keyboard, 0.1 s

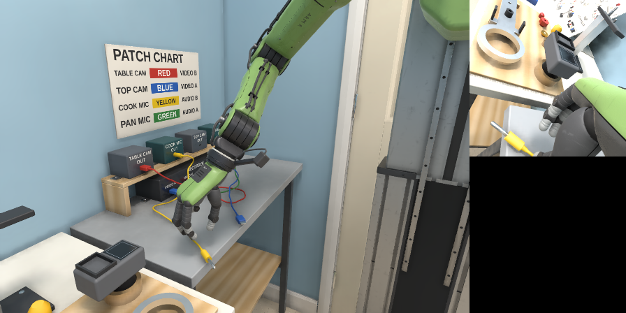R -74 314 512, -1 100 9, -84 4 -54, 27, tips 15 26 124, 23 67 125, 6 68 125, -10 40 66. Base. Camera 1174, 0 29 96, 100 1 0

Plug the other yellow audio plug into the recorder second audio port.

> d2 f6 s3 k1 e1
